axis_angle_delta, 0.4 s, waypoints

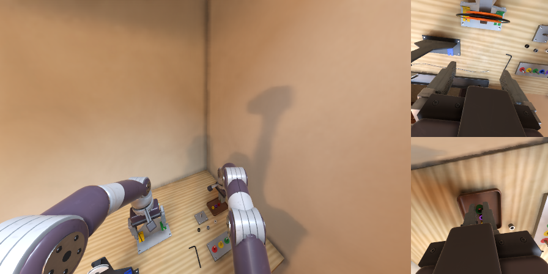R 534 -408 49, 0 0 -100, -100 -9 0, 15. L 413 15 249, 0 0 -100, 0 -100 0, 94. Base. Camera 25 -42 820, 80 -39 -45, -44 -90 0

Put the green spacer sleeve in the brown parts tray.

right position: 0.0 0.0 -2.0; gripper: 1.0
left position: 0.0 0.0 0.0
base: 0.0 0.0 0.0
